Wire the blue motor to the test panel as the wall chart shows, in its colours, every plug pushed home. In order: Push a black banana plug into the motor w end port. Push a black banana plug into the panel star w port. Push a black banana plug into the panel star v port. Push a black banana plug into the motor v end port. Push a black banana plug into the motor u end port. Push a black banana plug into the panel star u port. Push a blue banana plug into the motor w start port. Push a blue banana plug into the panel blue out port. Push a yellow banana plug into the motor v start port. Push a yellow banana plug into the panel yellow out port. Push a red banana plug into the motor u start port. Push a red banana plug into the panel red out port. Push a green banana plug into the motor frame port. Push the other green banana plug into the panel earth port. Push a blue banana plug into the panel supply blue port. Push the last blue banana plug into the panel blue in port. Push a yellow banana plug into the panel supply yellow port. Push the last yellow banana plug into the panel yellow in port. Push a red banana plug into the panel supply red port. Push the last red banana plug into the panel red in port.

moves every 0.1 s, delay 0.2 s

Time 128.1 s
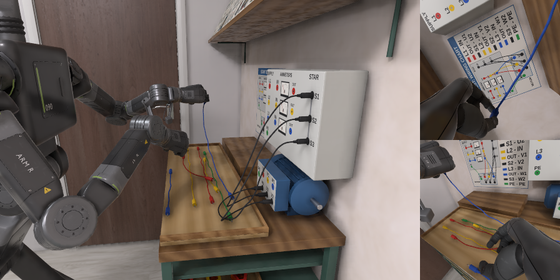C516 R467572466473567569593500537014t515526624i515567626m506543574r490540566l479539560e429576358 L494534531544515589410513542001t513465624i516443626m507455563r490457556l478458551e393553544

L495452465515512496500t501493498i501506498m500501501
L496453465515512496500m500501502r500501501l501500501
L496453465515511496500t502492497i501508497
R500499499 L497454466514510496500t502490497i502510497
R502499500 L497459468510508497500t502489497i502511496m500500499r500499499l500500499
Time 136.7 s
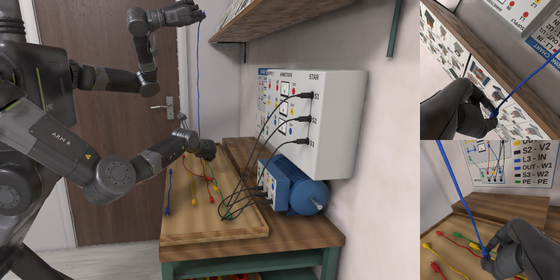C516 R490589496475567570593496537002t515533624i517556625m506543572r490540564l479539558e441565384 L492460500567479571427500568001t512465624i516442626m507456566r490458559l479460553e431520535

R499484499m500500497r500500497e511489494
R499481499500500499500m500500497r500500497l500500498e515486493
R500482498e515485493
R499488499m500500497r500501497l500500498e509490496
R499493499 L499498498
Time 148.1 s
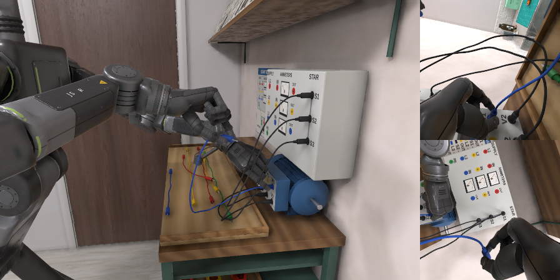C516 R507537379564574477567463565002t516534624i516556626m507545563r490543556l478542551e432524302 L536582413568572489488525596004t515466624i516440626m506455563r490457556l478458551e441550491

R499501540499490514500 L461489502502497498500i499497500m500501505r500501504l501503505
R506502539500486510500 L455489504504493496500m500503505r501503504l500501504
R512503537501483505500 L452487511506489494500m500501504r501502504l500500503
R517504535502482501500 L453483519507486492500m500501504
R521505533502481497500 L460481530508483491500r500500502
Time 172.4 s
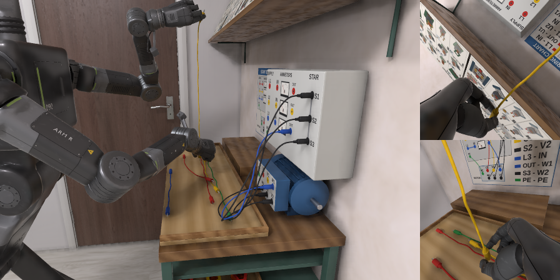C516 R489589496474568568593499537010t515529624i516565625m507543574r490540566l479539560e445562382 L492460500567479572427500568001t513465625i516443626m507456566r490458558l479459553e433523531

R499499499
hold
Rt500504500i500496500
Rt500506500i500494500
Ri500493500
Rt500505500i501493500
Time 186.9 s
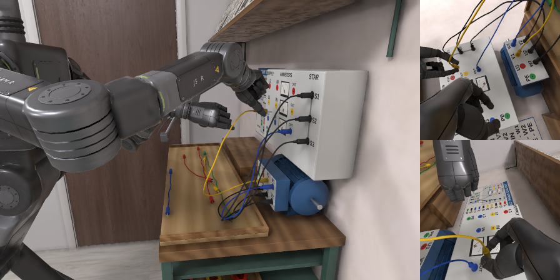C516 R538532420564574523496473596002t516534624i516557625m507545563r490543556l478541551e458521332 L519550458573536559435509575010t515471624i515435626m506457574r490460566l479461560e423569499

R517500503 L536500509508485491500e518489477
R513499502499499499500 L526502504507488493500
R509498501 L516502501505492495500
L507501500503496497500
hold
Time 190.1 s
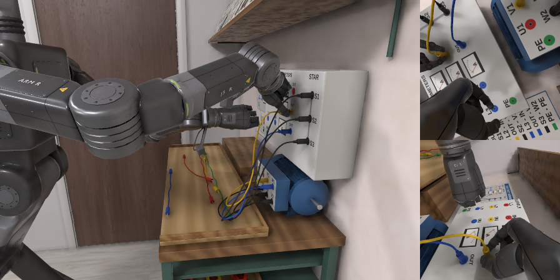C516 R551532423566571526489474596001t517535624i516557625m507545563r490543556l478541551e463521345 L535549463560517579420510559010t515471624i515435626m506457574r490460566l479461560e432563490

hold
Rt500505499i501495499
R499499500t500501500i500500501
R497499500500500500500t500499500i500501500
R493499499500499501500t500499499i500501499
R491499499500498502500t500498500i500502499
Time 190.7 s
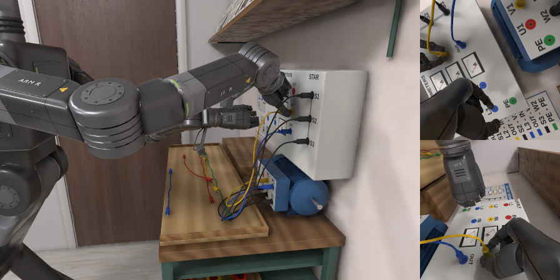C516 R551532423566571526490474596003t517534624i516559626m507545563r490543556l478541551e463521344 L535549463560517579420510559010t515471624i515435626m506457574r490460566l479461560e432563490

Rt500498500
R496498500
Rt499499500i499502500m500499504r500499502l500500502
Rt498504500i500496500m500499512r500497510l501498509
Ri500496500
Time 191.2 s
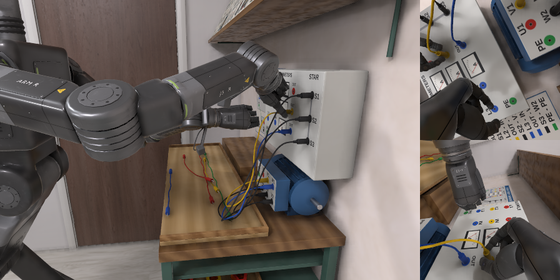C516 R549532422564572527488474596007t517531624i516561625m507545564r490542557l478541551e462521343 L535549463560517579420510559010t515471624i515435626m506457574r490460566l479461560e432563490

Rt499504500i501495500
Rt500505498i501494498l500500501
Rt502520493i504480492m500500498r500501498l500500498
Rt504532484i506469483m500500497r500500497
R500499501t505536481i506466479m500500497r500500497l501500497
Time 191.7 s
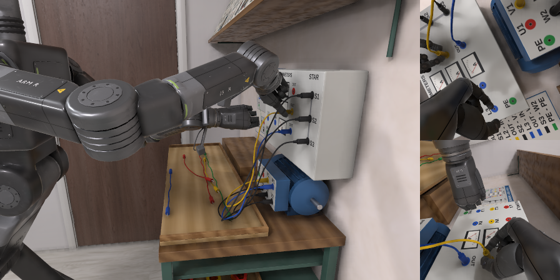C516 R549532422564572527488474596001t515535624i517557625m507544574r490540565l479539559e462521343 L535549463560517579420510559010t515471624i515435626m506457574r490460566l479461560e432563490

R503498501i505465479m500500497r500500497
R507498499m500500497r500500497l501500498
R510498498t505534482m500500497r500500497l500500498
R512499497i507466480m500500497r500500497l500500498
R514499496
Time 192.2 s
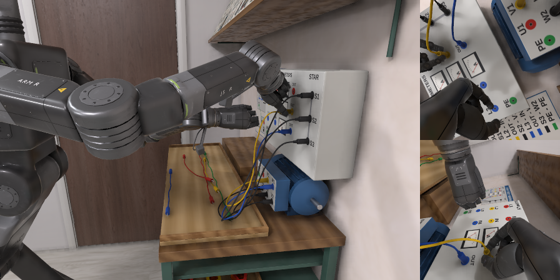C516 R550532422564572528488474596000t516537623i517557625m507544569r491540561l479539555e463521345 L535549463560517579420510559010t515471624i515435626m506457574r490460566l479461560e432563490

R513499497m500500497r500501497l500501498
hold
R508499498t503534482m500500497l500501498
R502499500
R499499501m500501498r499501499l500501499
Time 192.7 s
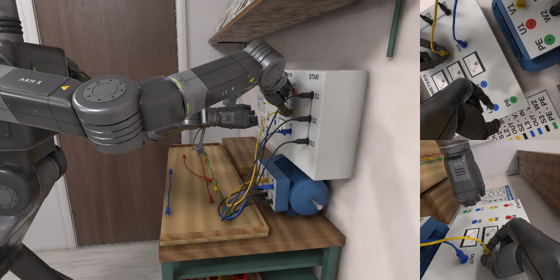C516 R551532422563572528487474596000t517537623i517557625m507544565r491541557l479541552e464520347 L534549463560517578420510559010t515471624i515435626m506457574r490460566l479461560e432563490

R500499501
hold
Rr500502499
hold
Rt503527488i505473487r500501500 L498499502t500501500i500499500
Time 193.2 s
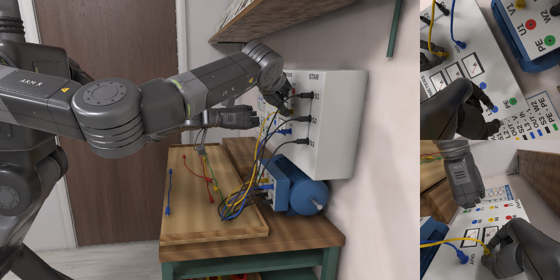C516 R551532422564572527488474596000t516536623i516557625m507545563r490542556l478541551e463521346 L535549463560517578420510559010t515471624i515435626m506457574r490460566l479461560e432563490

Rt501510497i502490497r500499500 L495500503498498500500
Rt500499500i500501500 L490501506497497501500
R499498501500500500500t500499500r500499500 L482502512495495501500
R497497501t500499500i499501500 L476504521493493502500
R492493499t499498500i499502500 L471506530492491503500
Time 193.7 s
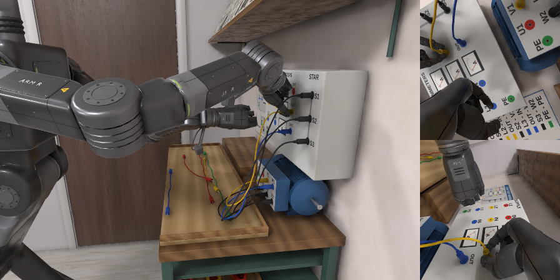C516 R551532422564572527488474596003t517534624i516559625m507545563r490542556l478542551e463521346 L532550465556521580418511555011t515472624i516435626m506457574r490460566l479461560e430565490

R487489498501501501500t500498499e497494488 L469508539492491503500e483509523
R481489499504504505500t499493500i499507500m500498503r500498502l500499501 L468510545492491503500e481508530
R477493501506506508500m500499503r500499506l500498505 L470512549492491502500e478508530
R474499505509509510500t499496501m500499507r500500505 L472514551492490503500e475509527
R471503508511510511500i500502500m500500505r500500504l500499503 L474514552492490503500e474507526
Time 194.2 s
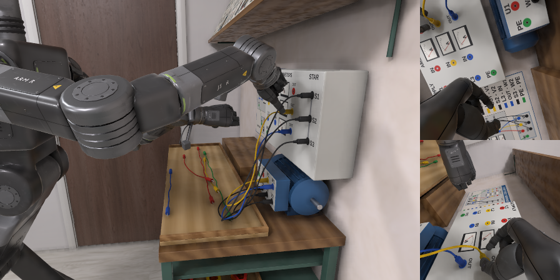C516 R545529422561574528494469595012t516528624i515565625m507544565r490540559l478540553e461520339 L516556484543534583410514541011t515472624i516435626m506457574r490460566l479461560e420570502

R467507512513511511500l500500502 L475515552492490503500e474506526
R465508515513511511500m499500502r500500502 L475516552492491502500
R462510518514510512500m499500502r500500502l501500502 L476516552492491503500
R461511520514509513500m500500502r500500502 L477516552492491503500
R461512521513508514500m500500502r500500502l501500502 L478518553492491503500
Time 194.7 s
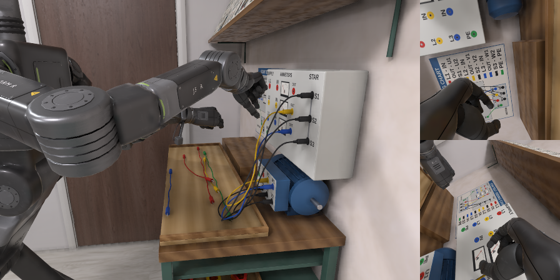C516 R528533428552579533519452586014t515527624i515567626m506543571r490540563l478539557e456523329 L503564510528548583404515524011t515472624i516435626m506457574r490460566l479461560e406573515

R462512521512507515500m500500502r500500502 L478520553492491503500
R463513521511507516500m500500502 L479521551492491503500
R464513522510506517500 L479522550492491502500
R464514522509506518500 L481524549492491502500e476494518
R465515522508505518500 L482526547492491503500
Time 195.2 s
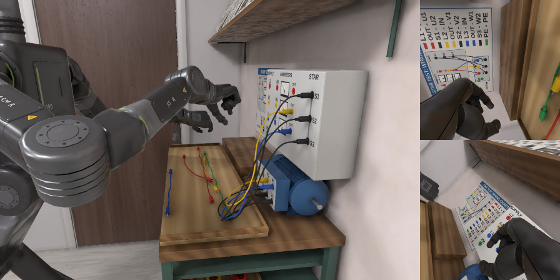C516 R509540439535583544543444571014t515527624i515568626m506543574r490540566l479539559e453535331 L492575536513561578401512507011t515472624i516435626m506457574r490460566l479461560e392572525

R465516522507505519500 L485526540492491503500
R466517521506505519500 L489526531492491503500
R467518521506505519500 L493523522493492502500
R467519521506505519500 L496519514494493502500
R468520521506505519500 L497512506496496501500
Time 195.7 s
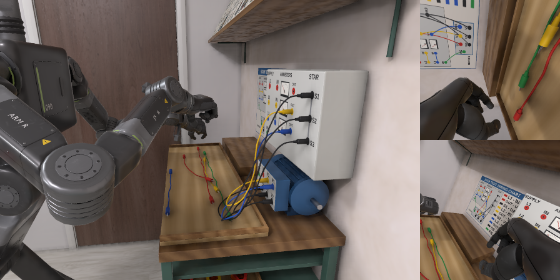C516 R491548450512585552566454560014t515527624i515568626m506543574r490540566l479539559e451547339 L485589555499572570401508490011t515472624i516435626m506457574r490460566l479461560e385571529

R469521520505506518500 L499505502498498501500
R469523520505506518500
R471524519505506519500
R475526517505506519500 L499499498
R480525513505506519500
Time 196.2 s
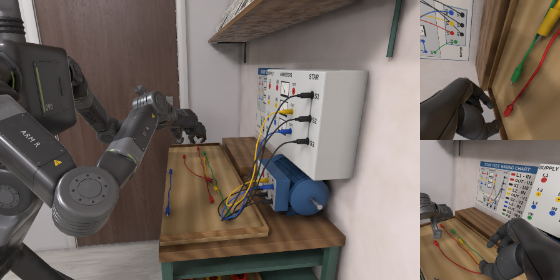C516 R475560461490580559583474549014t515527624i515568626m506543574r490540566l479539559e445561349 L484593557495574567401506486011t515472624i516435626m506457574r490460566l479461560e386571528

R485524509506506518500e484518508
R490521505506506517500
R494517503504505513500
R497511501503504509500
R498505500
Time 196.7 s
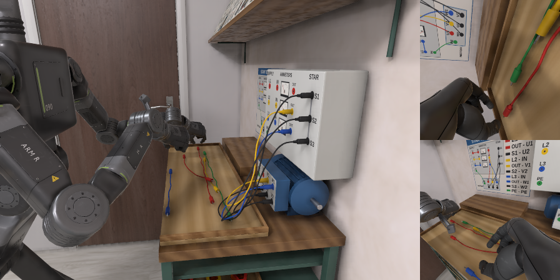C516 R467571466474569568592497539014t515527624i515568626m506543574r490540566l479539559e437570353 L484593556495574567401506486011t515472624i516435626m506457574r490460566l479461560e386571528

R499502499501501502500
hold
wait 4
R500499497 L500499498
L500498497
hold
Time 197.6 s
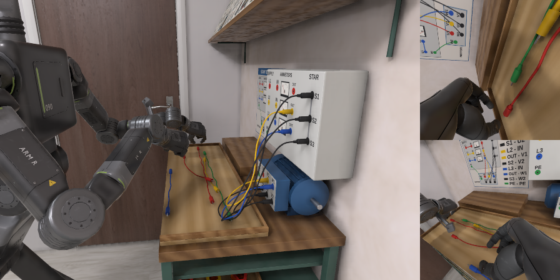C516 R467573467473567569593500537014t515527624i515568626m506543574r490540566l479539559e435571353 L484593556495574567401506486011t515472624i516435626m506457574r490460566l479461560e386571528

hold
hold
L500506499500501500500
L500513499500502500500
L499518498500502500500
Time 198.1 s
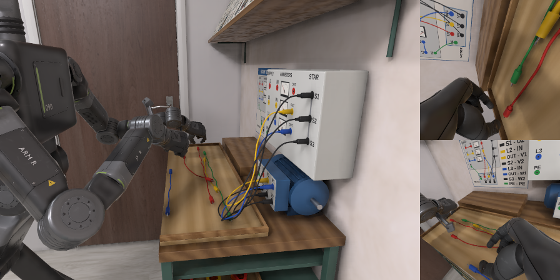C516 R467573466473567569593500537014t515527624i515568626m506543574r490540566l479539559e435571353 L484594556495574567401506487011t515472624i516435626m506457574r490460566l479461560e386571528

L500517498500502499500
L500513499
L499508499
hold
L499503500
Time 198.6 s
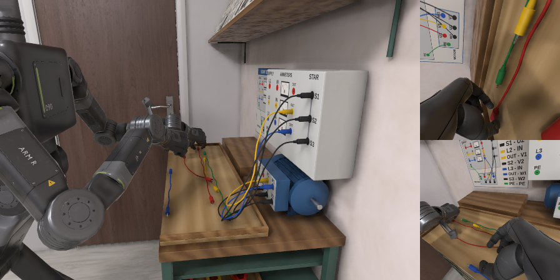C516 R467573466473567569593500537014t515527624i515568626m506543574r490540566l479539559e435571353 L484601555498574567401506489011t513472624i516435626m506457574r490460566l479461560e384573527

hold
Lt503497501i500505500
hold
Lt503496501i500506500
Lt503494500i501506500
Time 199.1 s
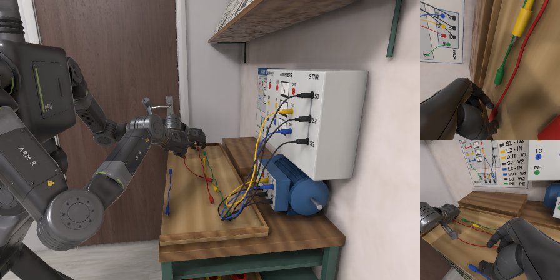C516 R467572466473567569593500537014t515527624i515568626m506543574r490540566l479539559e435571353 L484601555497574567401506489008t512470624i515438626m506457574r490460566l479461560e384573527

Lt503494500i501506500
Lt503493499i501508499
Lt502493500i501509499
L499503500500500501500t503495499i501507498l500500499
Lt503491497i502511496m500500497r500500498l500500498
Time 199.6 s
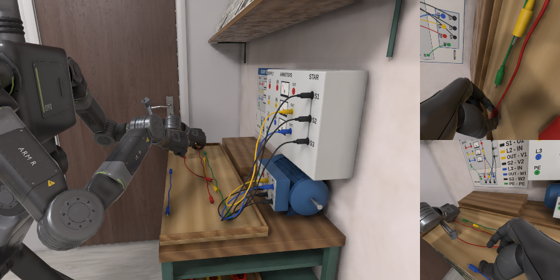C516 R467573466473567569593500537014t515527624i515568626m506543574r490540566l479539559e435571353 L484601555498574567401507489002t512466625i516442627m506457574r490460566l479461560e384573527

Lt504489496i502513495r500500497l500500497
Li502511495m500500497r500500497l501500497
L498502500i501509496m500500497r500500497
L498498499i502509496m500500497r500500497l501499498
L499491497
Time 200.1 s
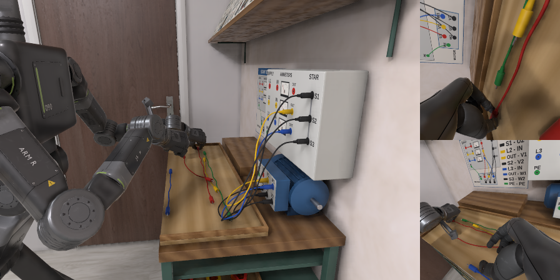C516 R467573466473567569593500537014t515527624i515568626m506543574r490540566l479539559e435571353 L485601555498574567401507490001t513466625i516443626m506456571r490460563l479461556e384573527

L500484496i502512496m500500497r500500497l500500498
L500479495t502492498i501508497m500500497l500500498
L499483495t501494498i500505498m500500497r500499498
Lm500499499l500499499
L500496498m500500501l500499500
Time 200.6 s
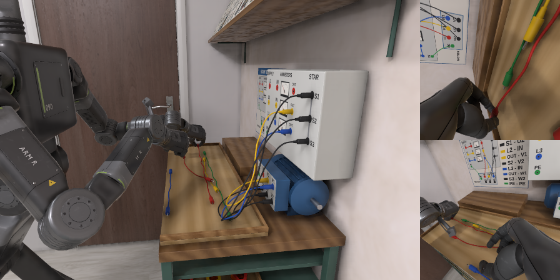C516 R467573466473567569593500537014t515527624i515568626m506543574r490540566l479539559e435571353 L484595554497574567401506489001t514466625i516443626m507456566r490460559l479460553e385572528

Li501506498r500499501l500500501
L500499499
hold
L500498499t500493498i501507498
L499494498502502499500
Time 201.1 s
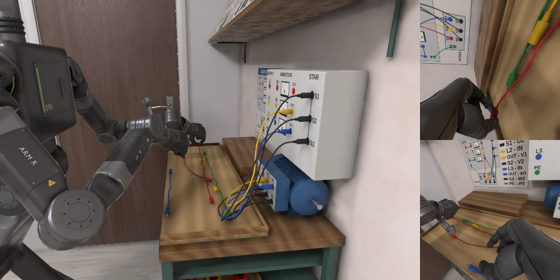C516 R467573466473567569593500537014t515527624i515568626m506543574r490540566l479539559e435571353 L484594554497574567401506489002t514466624i516443626m507456567r490458560l478460554e385572528

L499487497505504498500t500492498
L499477496509506497500r500500499
L498468496512508497500m500500499
L498458496514510496500i501508498
L498450496515510496500e492483520
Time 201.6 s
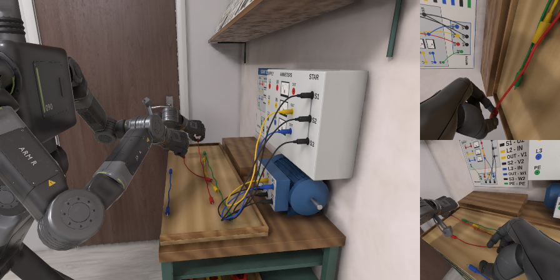C516 R467573466473567569593500537014t515527624i515568626m506543574r490540566l479539559e435571353 L484586553505566575401510498001t513466624i516443626m507456567r490458559l478460554e383570530

L499446496514510496500
L499442496514510496500
L499440495514510496500
L499440494514510496500
L500440493515510496500
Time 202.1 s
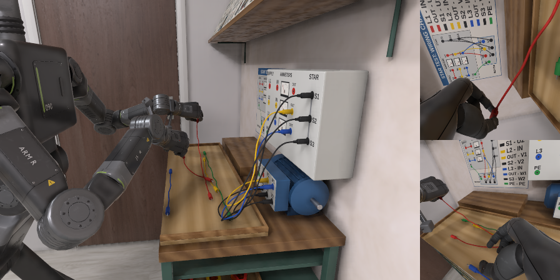C516 R467573466473567569593500537014t515527624i515568626m506543574r490540566l479539559e435571353 L485559552523545586403514519001t513466624i516443626m507456566r490458559l478460554e380561540

L500441491515510496500
L501442488514510496500
L501443485514510496500
L502444480514511496500
L502447475514511496500
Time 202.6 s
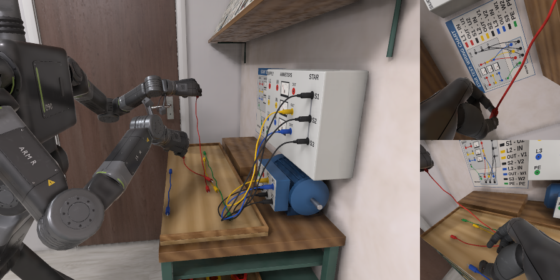C516 R467573466473567569593500537014t515527624i515568626m506543574r490540566l479539559e435571353 L486529547541521589409513539001t513466624i516443626m507456566r490458559l478460554e382549549

L503449469515511495500t501491498i502509497l500499499
L503453463515510495500t501490497i502510496m500499499r499499498
L504459457514510496500t501489497i502512496m500499498l500499498
L505465452514510496500t501487496m500499498r500499498
L505472450513510496500t502486495i502513495m500500498
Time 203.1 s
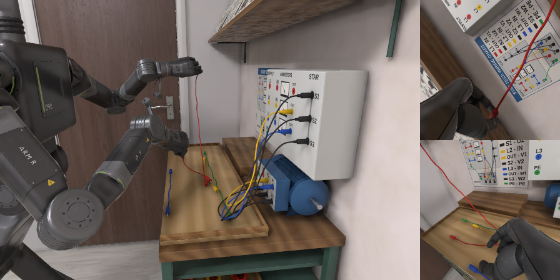C516 R467573466473567569593500537014t515527624i515568626m506543574r490540566l479539559e435571353 L488504531557496582418507557001t513466624i516444626m507455565r490458558l478459553e391542551

L505477450512509496500t502485496i502514495r500499499l500500499
R502499499 L504482453509507497500m500500499
R505500500 L503486458505504499500t502486496
R513501503 L503487465502502500500t502490497i502510497
R521504506 L503484473t501493498i501507498l501500500
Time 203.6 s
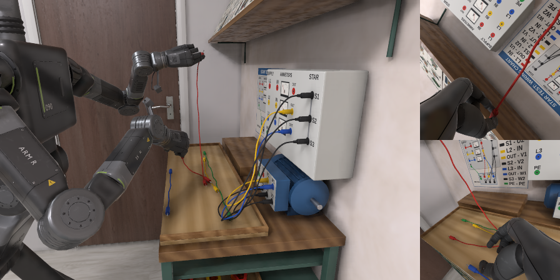C516 R468573466473567569593500537014t515527624i515568626m506543574r490540566l479539559e436570353 L491493508566480572426500568001t513465625i516443626m507455563r490457556l478459551e409543543

R529508509 L502476483m500500501r500501501l501500501
R532511510 L500467491m500501502
R533513512 L499461497r500501502l501501502
R532515514 L498459498
R529516516 L498462499
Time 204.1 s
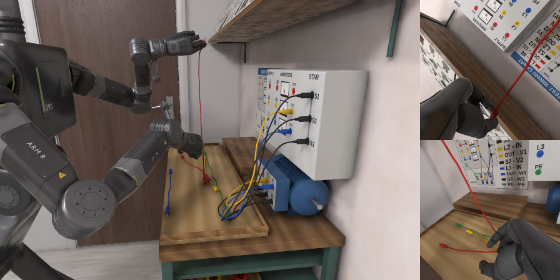C516 R482578471472567569593500537014t515527624i515568626m506543574r490540566l479539559e441567359 L493480500567479572427500568001t513466625i516443626m507456565r490458558l478459552e423536536

R527517518 L498465498
R521517519 L499470499
R515515519 L499473498
R507511515 L498479498
R502506509 L498485498
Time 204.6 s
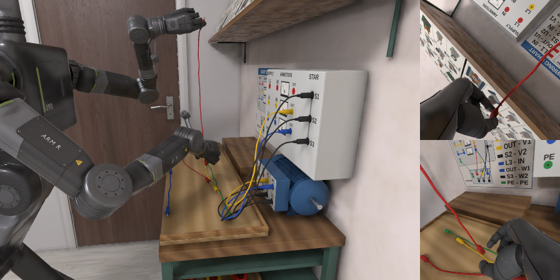C516 R494586481472567569593500537014t515527624i515567626m506543574r490540566l479539559e445564371 L493464500567480572427500568001t513466625i516443626m507456565r490458559l479460553e431525533

R499502504 L498492498
hold
hold
hold
hold
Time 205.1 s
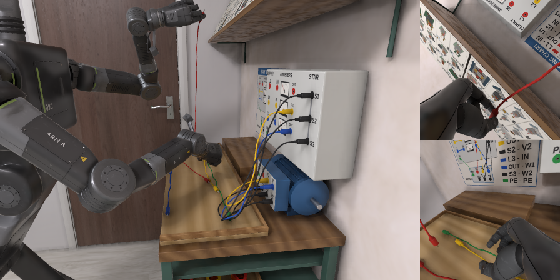C516 R495588484473567569593500537014t515527624i515568626m506543574r490540566l479539559e445564374 L492460500567479571427500568001t513466625i516443626m507456565r490458559l479460553e433522532

hold
hold
hold
hold
hold
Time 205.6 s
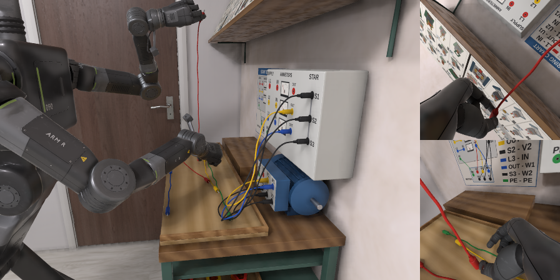C516 R495588484473567569593500537014t515527624i515567626m506543574r490540566l479539559e444564374 L492460500567479571427500568001t513466625i516443626m507456565r490458559l479460553e433522532

L499498499
hold
hold
hold
hold
